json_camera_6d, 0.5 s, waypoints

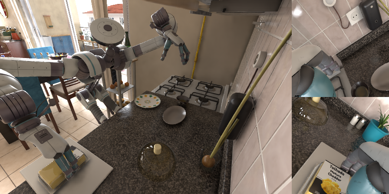R -300 243 485, -2 86 51, 84 29 -46, 78, tips 22 9 154, 30 106 155, 6 108 155. L 168 -229 816, -2 86 51, -85 -28 44, 119, tips 22 14 152, 30 -130 154, 6 -130 154. Camera 510, 2 -86 -51
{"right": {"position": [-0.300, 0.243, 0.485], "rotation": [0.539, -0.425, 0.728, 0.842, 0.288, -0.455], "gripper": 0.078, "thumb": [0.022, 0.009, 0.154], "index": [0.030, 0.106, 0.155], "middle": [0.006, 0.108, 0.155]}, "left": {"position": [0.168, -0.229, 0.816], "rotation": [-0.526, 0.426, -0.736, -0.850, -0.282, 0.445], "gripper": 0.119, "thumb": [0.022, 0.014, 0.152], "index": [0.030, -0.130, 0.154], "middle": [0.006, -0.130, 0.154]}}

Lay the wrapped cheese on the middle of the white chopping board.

{"right": {"position": [-0.300, 0.244, 0.487], "rotation": [0.539, -0.418, 0.731, 0.842, 0.287, -0.457], "gripper": 0.063, "thumb": [0.023, 0.039, 0.151], "index": [0.030, 0.086, 0.154], "middle": [0.006, 0.096, 0.153]}, "left": {"position": [0.168, -0.229, 0.817], "rotation": [-0.526, 0.425, -0.736, -0.850, -0.282, 0.445], "gripper": 0.119, "thumb": [0.022, 0.014, 0.152], "index": [0.030, -0.130, 0.154], "middle": [0.006, -0.130, 0.154]}}
